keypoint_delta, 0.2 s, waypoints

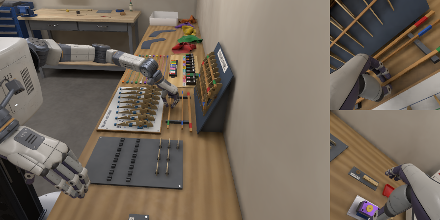R -217 383 328, 0 100 -1, 100 0 -7, 96, tips 15 -12 123, 21 106 124, 4 106 125, -13 107 122, -28 104 102. L 30 628 1031, 0 100 0, -100 0 7, 11, tips 15 -34 124, 24 -60 125, 6 -60 125, -10 -40 66, -22 -39 60. Base. Camera 646, 0 54 84, 100 -1 0

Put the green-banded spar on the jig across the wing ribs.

R500500500 L500500500504501500495501500t500498500i500502500m500502500r500500500l500500500 B500500500
